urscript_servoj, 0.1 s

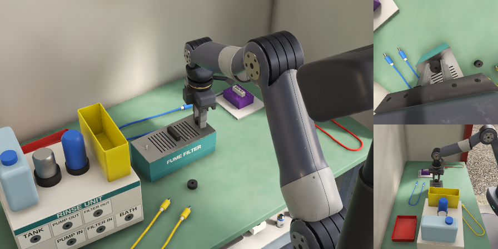R joints 15 45 67 0 68 95, 577 -140 97, -1 0 -100, -94 34 1, 26. Torso joints 424. Base. Camera -229 624 1037, 57 -50 -65, -67 -75 0
servoj([0.2646, 0.7874, 1.1762, -0.0025, 1.1825, 1.6561])
rq_move(195)
set_torso([0.424])
set_base([0.000, 0.000, 0.0000])

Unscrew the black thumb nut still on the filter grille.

servoj([0.2643, 0.7872, 1.1755, -0.0054, 1.1824, 1.1864])
rq_move(255)
